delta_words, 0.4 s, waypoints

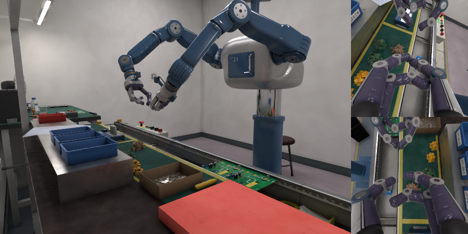R -160 94 1018, 36 82 -45, -79 1 -62, 8, tips 0 -37 139, 12 -3 139, -12 -22 98. L -80 109 956, -43 65 63, 68 -23 70, 0, tips 0 8 143, 12 -6 145, -12 22 98. Camera 394, 0 15 99, 100 1 0

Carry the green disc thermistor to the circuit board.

R left 1 up 1 tipaway 0 open 1t500501500i500500501m500500500 L left 1 up 1t500497499i500506498m500500500
